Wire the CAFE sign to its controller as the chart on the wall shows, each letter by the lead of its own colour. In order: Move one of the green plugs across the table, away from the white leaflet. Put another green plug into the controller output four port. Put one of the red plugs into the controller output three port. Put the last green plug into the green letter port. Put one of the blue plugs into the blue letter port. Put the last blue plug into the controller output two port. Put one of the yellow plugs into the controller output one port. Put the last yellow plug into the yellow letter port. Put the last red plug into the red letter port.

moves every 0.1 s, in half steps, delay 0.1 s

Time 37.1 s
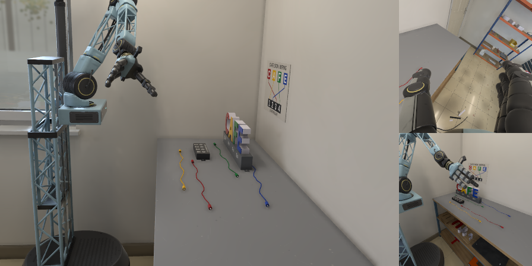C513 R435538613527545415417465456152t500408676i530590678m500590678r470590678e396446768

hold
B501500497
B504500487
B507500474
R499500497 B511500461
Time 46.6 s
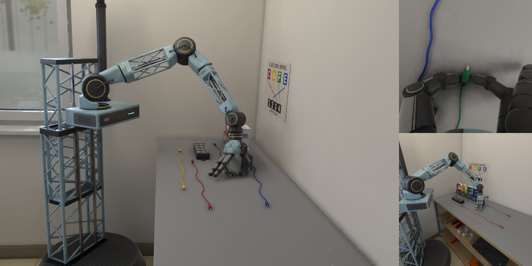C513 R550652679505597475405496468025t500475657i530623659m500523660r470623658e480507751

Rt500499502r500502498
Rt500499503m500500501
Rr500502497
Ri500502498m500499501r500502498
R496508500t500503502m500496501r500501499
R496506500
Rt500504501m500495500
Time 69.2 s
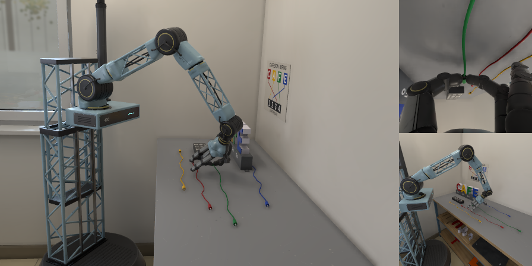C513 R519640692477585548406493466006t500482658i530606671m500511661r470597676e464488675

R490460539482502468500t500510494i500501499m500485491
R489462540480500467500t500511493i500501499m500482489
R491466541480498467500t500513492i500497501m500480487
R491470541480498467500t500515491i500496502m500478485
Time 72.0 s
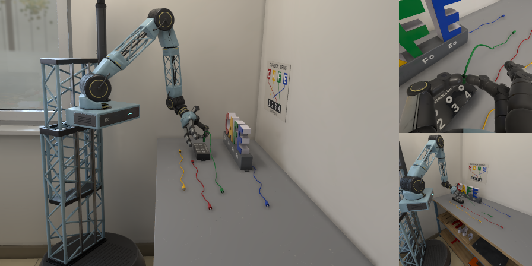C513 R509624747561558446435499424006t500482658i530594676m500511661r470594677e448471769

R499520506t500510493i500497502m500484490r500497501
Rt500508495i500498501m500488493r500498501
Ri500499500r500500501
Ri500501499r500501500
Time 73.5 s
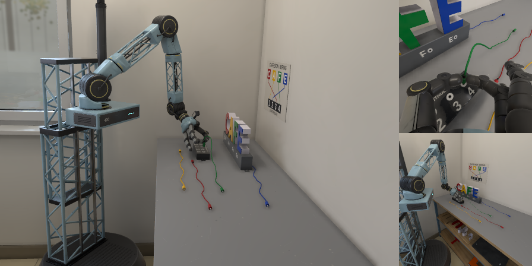C513 R510630748560558445435496424006t500482658i530595677m500511661r470594677e452477772

R501516498
R501514498499500502500
R500510500
R498508499
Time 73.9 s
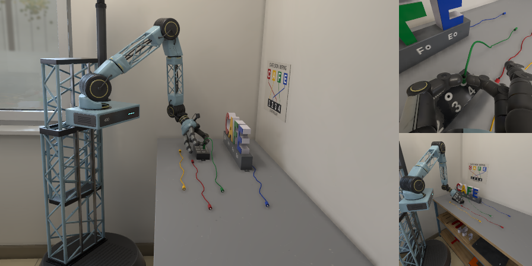C513 R510634748560558445435495424006t500482658i530595677m500511661r470594677e454480773

R498508499
R500508500
R500508500
R500508500
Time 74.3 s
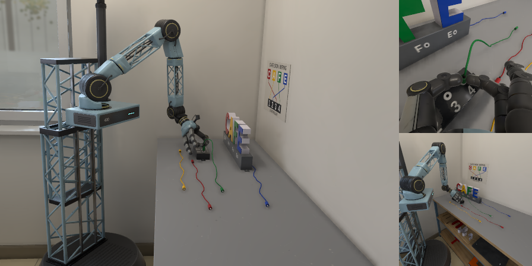C513 R510635748560558445435495424006t500482658i530595677m500511661r470594677e454481774

R500510500t500510494m500485491r500501500
R500512500t500512493m500483489
R500514500t500513492m500480487
R500516500t500515491m500478486
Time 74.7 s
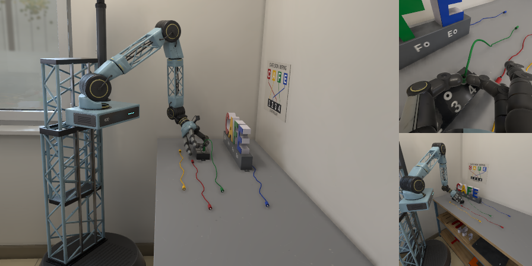C513 R510636748560558445435495424006t500482658i530595677m500511661r470595676e455482774

R498516499t500516490m500476484
R501516498t500517489m500475482
R500512500
R500514500t500516490m500474482
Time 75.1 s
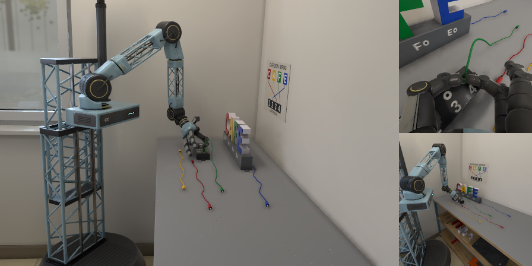C513 R510637748560558445435495424006t500482658i530595677m500511661r470595676e456483774

hold
hold
hold
R500510500
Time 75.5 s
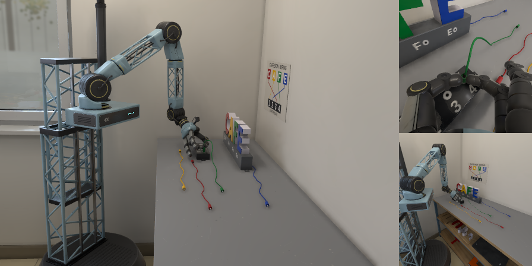C513 R510638748560558445435495424006t500482658i530595677m500511661r470595676e456483774

R500504500e497500505
R500498500t500512493m500480487e493496503
Rt500504498m500492496e496496502
R501498498t500499500m500500499
Rm500501500
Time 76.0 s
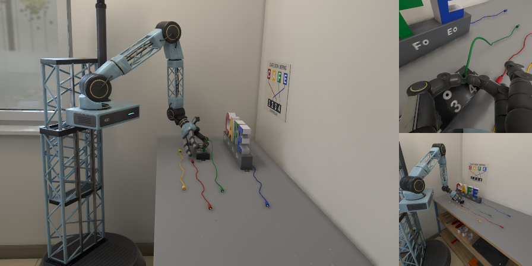C513 R510638748560558445435495424006t500482658i530595677m500511661r470595676e455483775

Rt500499500
Rt500498500m500502500
Rt500496500m500504500
Rt500494500i500510495m500509500r500510495
Rt500493500i500517491m500510500r500517491
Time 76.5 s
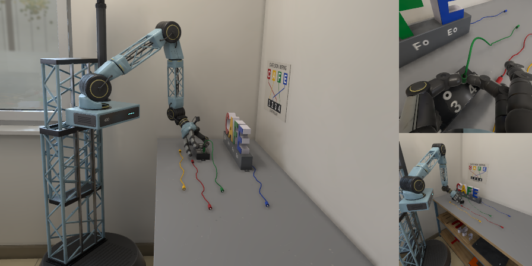C513 R510638748560558445435495424012t500479658i530595677m500514661r470595676e455483775

Rt500496500i500518489r500519489
Rt500499500i500515490r500516489
Ri500512491r500511491
Rt500501500i500511491m500500499r500510492
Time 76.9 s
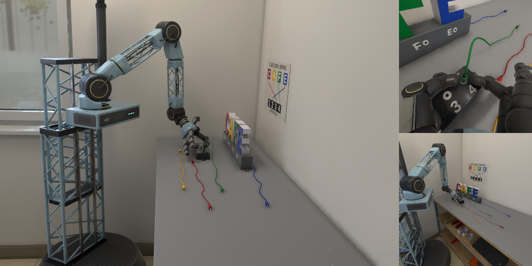C513 R510638748560558445435495424025t500474658i530615665m500523661r470616664e455483775

hold
hold
Rr500501499
hold
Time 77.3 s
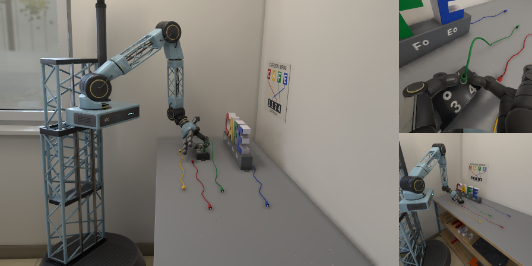C513 R510638748560558445435495424024t500475658i530624657m500522660r470624658e455483775

R497498501t500499500m500501500
R488490504
R476482509502500501500r500502498
R464480506508502502500
R458482500515502507500
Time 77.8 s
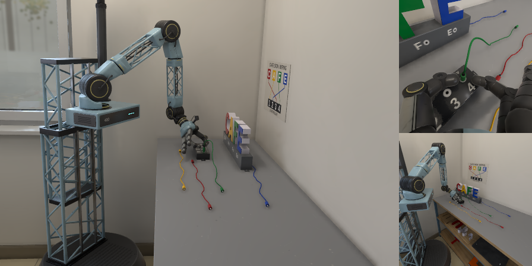C513 R506635749559559445435495424025t500474658i530624657m500523660r470623659e452479774

R459486494523504512500r500503497
R461488490530504516500
R464490490532506520500
R465492488534506521500
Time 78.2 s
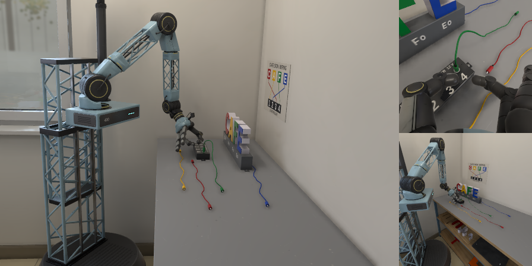C513 R498633748553572455433503426025t500474658i530624657m500523660r470623659e448467762

R470494488534506521500
R472496485534506521500
R473496483536506522500
R474498482536506522500
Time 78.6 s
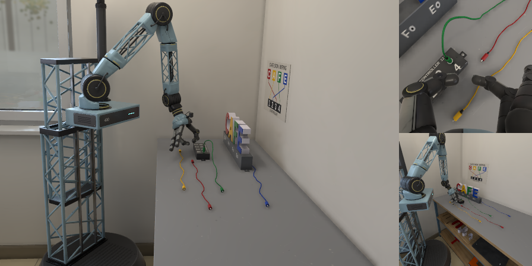C513 R492632747542585469429509430026t500474658i530624657m500523660r470623659e445460750

R474498482536506522500
R475498480536506522500
R476498478535508524500
R477500477533508523500
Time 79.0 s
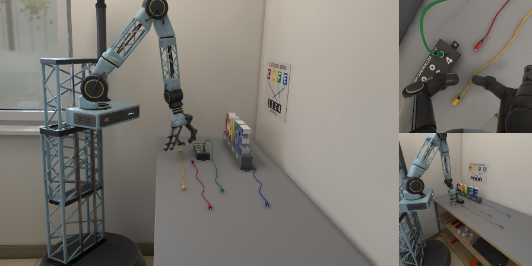C513 R486632744528595490424515436026t500474658i530624657m500523660r470623659e441454735

R480500479533508523500e492494498
R479500473533508523500e501502503
R478500470532510524500e512508496
R480502467531512526500e524516480
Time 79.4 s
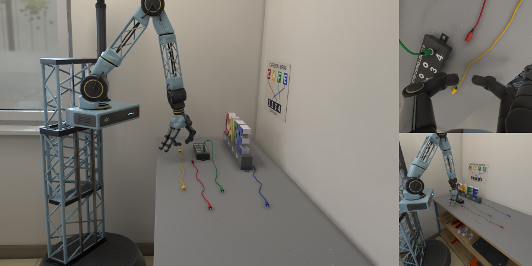C513 R480631739511598514417517446026t500474658i530624657m500523660r470622659e440453730

R485504463528514527500e534522471
R490504459527516526500e540528466
R498506454524518526500
R507506450522520525500
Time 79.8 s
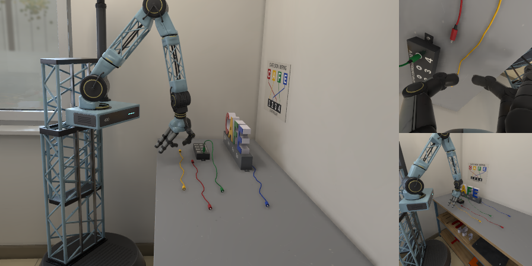C513 R477632732497595532409511459026t500474658i530624657m500523660r470622659e447457724

R520508451520524524500
R532510452519526523500
R545514457519526523500
R554516465517524522500
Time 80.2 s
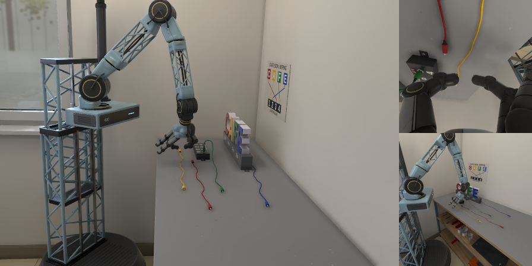C513 R482633723488588546403499476026t500474658i530624657m500523660r470622659e458467717

R556518473515520518500
R554520481513516513500
R542524493510510506500
R529526499
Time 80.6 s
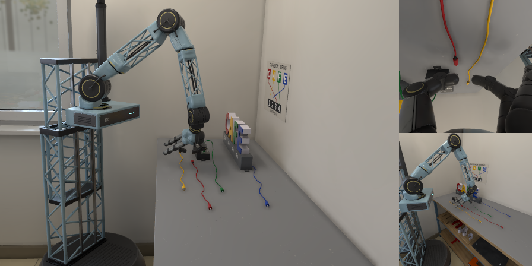C513 R493637718484581557401489489026t500474658i530624657m500523660r470622659e467478711

R512516503
R503506502
hold
hold
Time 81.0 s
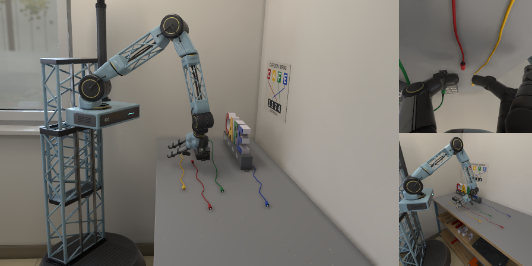C513 R495640718485580558401489489026t500474658i530624657m500523660r470622659e469480711

hold
hold
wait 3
R500514504
R501530510499498502500
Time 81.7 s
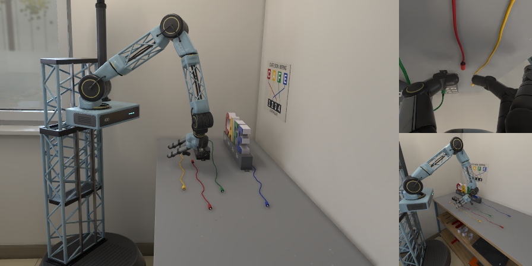C513 R495641718485580558401489489026t500474658i530624657m500523660r470622659e469480711

R499542513
R499544513500496500500
R499534509
R500524504498500499500
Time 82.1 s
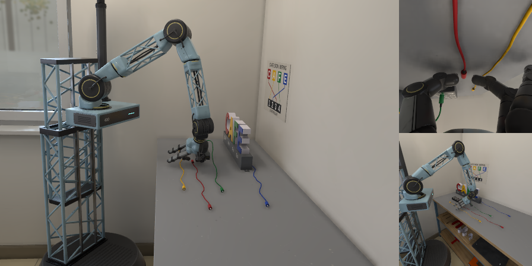C513 R495649721483580558402488487026t500474658i530624657m500523660r470622659e473487711

R500514504
R499508502
hold
hold
Rt500502501m500497500r500502498
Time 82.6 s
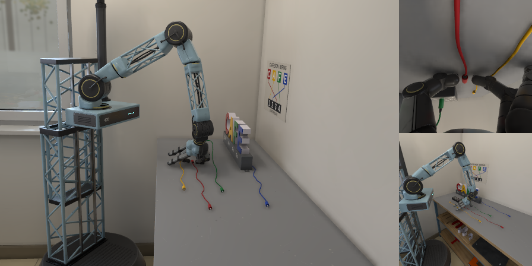C513 R496651721484581557401489487025t500475657i530624657m500523660r470622659e474488711

Rt500504501m500495500
hold
Rm500495500
Rt500503501m500495500
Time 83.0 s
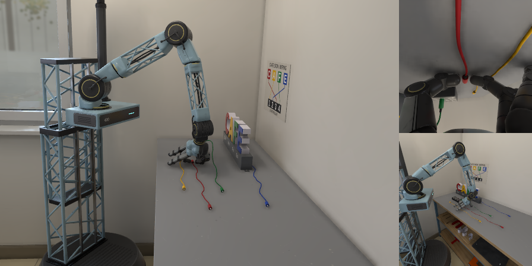C513 R496651721484581557401489487017t500478657i530624657m500518660r470621660e474488711

R497504501m500495500
Rt500503501m500495500
Rt500503501m500495500
Rt500504501m500495500
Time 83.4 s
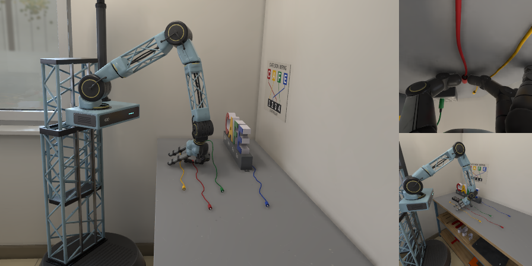C513 R496651721484581557401489488008t500481657i530624657m500512660r470621660e474487711

Rt500504500m500495500
Rt500502499m500496498
Rt500507495i500495505m500486491r500499500
Rt500513492i500493506m500478484r500496503
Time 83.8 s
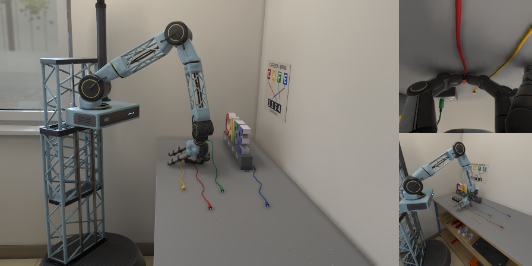C513 R496651721484581557401489488006t500481658i530624657m500511661r470621660e474487711

Rt500515491i500493506m500476482r500493505
Rt500517491i500492506m500475482r500495504
Ri500492506m500474482r500497502
Rr500499501
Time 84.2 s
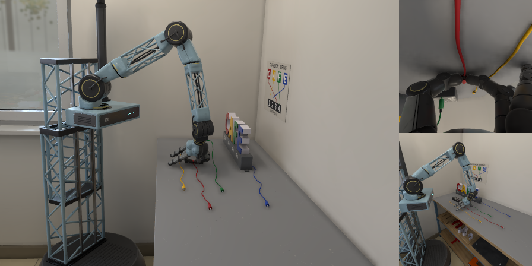C513 R496651721483581557401488488006t500481658i530619662m500511660r470610669e474488711

Ri500492506r500498501
Rr500497502
R497504501
R497500501i500492506r500497502
R499494502
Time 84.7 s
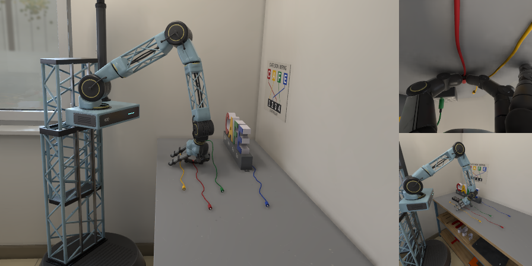C513 R495650721483581557402488487006t500481658i530618663m500511661r470607671e474487712

R499488502
R496480502i500492505
R487472502t500517489i500492505
R478468505499498495500t500514491i500492505m500478485e475462510
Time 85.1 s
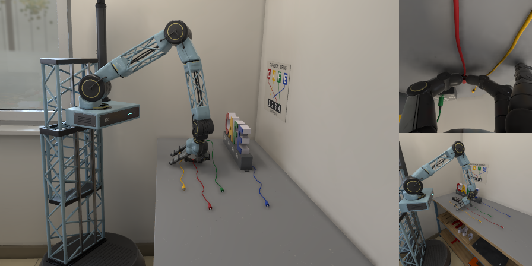C513 R495648722483581557401488487006t500482658i530611668m500511661r470606672e473485712

R466470510494496487500t500510494i500492505m500483490r500497501e464450513
R459470517489494479500t500508495i500492505m500487492r500498501e452438513
R455470524485492475500t500509495m500486491r500498501e442430514
R457472528480488471500i500498501r500497502e437430523
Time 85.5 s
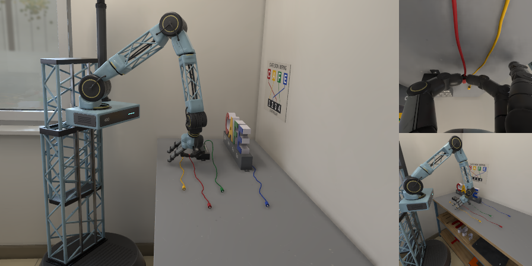C513 R488641724491585552401498485006t500482658i530600675m500511661r470603673e462472714

R461474533476484474500t500511494i500501499m500483490r500498501e436434529
R468476534474482477500t500512493m500481488e438440537
R476476535473482479500t500514492i500500499m500479486
R486478538471480482500t500515490i500498501m500476483r500499500
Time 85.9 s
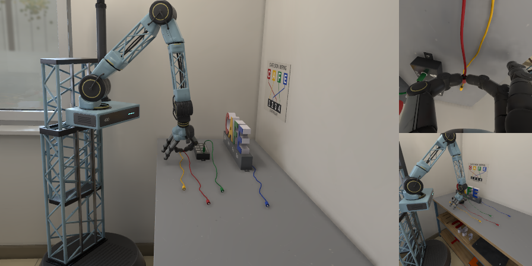C513 R481636730502593537405513473006t500482658i530600675m500511661r470601674e450459721

R493480538472478485500t500517489i500497501m500474481
R499482539471478487500i500496502r500498501
R506484536471478487500i500497501r500497501
R510484534473478486500
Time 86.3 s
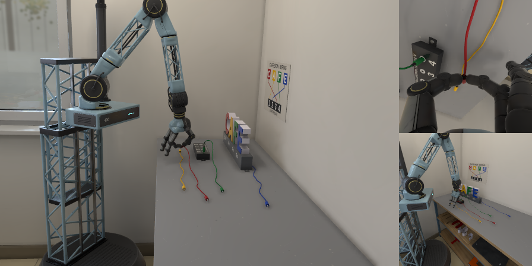C513 R480633737508598521411516458006t500482658i530596676m500511661r470600674e442454729

R510488530475482487500
R510490525477484488500r500497501
R513492524480486488500
R514494523480486488500
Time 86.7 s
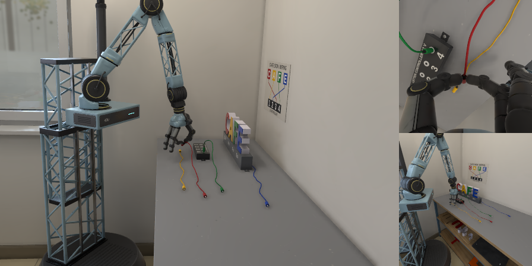C513 R482630743516599503420515441006t500482658i530595676m500511661r470596676e434452746

R515496518480486488500
R517494522479486485500t500515490i500499500m500476484
R519492523477486484500t500517489m500475482
R521492522474486482500m500474482
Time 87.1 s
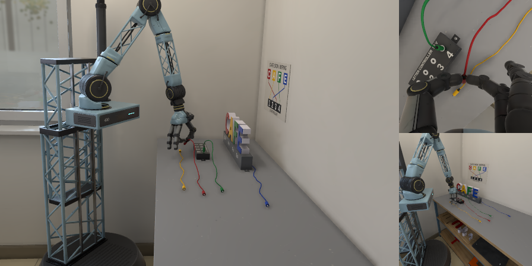C513 R486629747526596491428513432006t500482658i530594676m500511661r470595676e429453760

R526492527471486478500i500501500e473520582
R530494528471486475500e482524571
R531496521472488473500e487530567
R530498523472488473500e488538573
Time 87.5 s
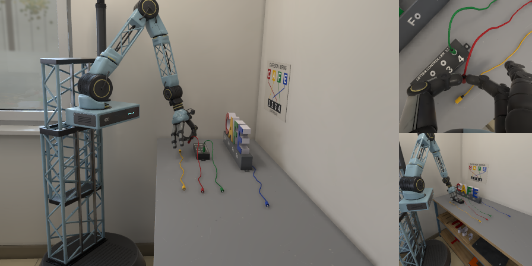C513 R492627752541588477437509423006t500482659i530595676m500511661r470595676e425458775

R532498524470490472500e491544576
R536500522470490472500
R537502520472492473500
R539504521473494474500
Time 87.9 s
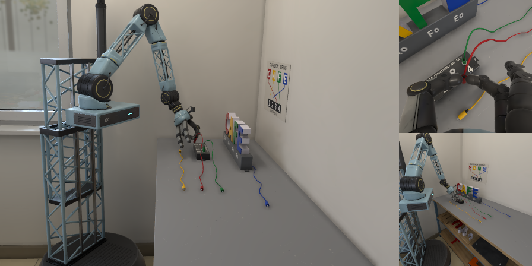C513 R498626755556575466444504417006t500482659i530595676m500511661r470595676e423464787

R536506517477496477500
R533512515484496481500
R529518511
R522520506496498495500t500516490i500499500m500476483
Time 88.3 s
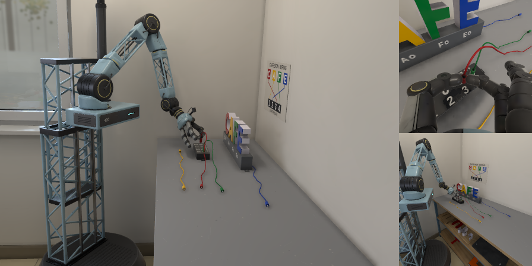C513 R507628760569559457448499415006t500482659i530595676m500511661r470595676e424478801

Rt500513492i500497501m500481487r500497501
Rt500509494i500495502m500486491r500495502
Rt500508495i500498501m500487492r500498501
Ri500501500r500501500
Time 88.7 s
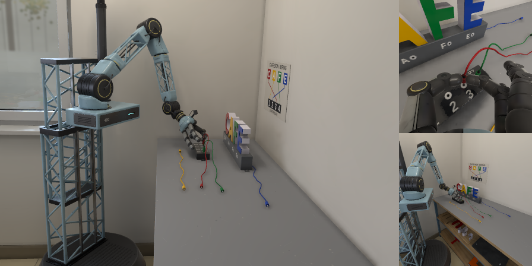C513 R509630760570557457448498414006t500482659i530591677m500511661r470591677e425480803

hold
hold
R500508500499500502500
R499516502496500502500
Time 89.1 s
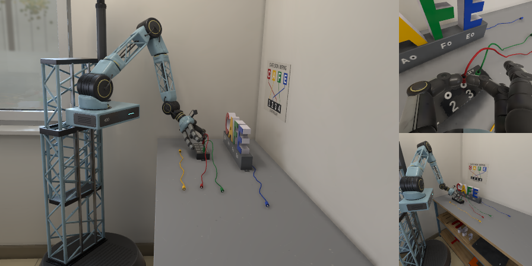C513 R509630760570557457448498414006t500482659i530593677m500511661r470593677e426481803

R499520502495500504500i500501499r500501499
R498520499e502518515
R499514497499500502500
R500510500499500502500
